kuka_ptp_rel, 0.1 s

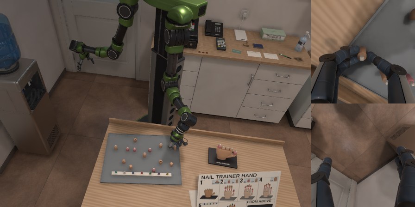R joints 59 12 79 -36 -111 -66, 248 -611 864, 0 0 -100, 100 0 0, 126, tips 0 -75 146, 12 74 147, -12 74 147. L joints 63 -7 107 37 -86 111, 304 509 900, -1 0 -100, 99 -14 -1, 13, tips 0 15 145, 12 -15 146, -12 -15 147. Torso joints 735. Base. Camera 1063 1015 2182, -52 -48 -71, -72 69 6

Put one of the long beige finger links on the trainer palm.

L: GRIP(8.8)
L: SET_thumb({thumb_x 0.0, thumb_y -1.9, thumb_z -1.2})
